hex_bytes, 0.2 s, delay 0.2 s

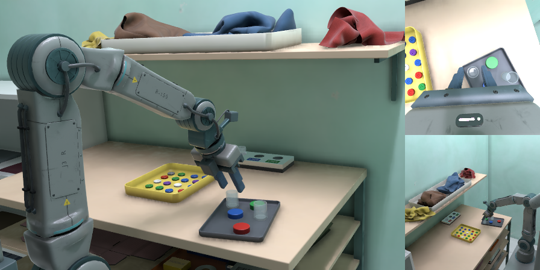R 45 392 1079, 33 87 37, 75 0 -66, 41. Base. Camera 451, -2 24 97, 100 6 0

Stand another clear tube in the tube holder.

7DF7FC8358008008009F8800800800
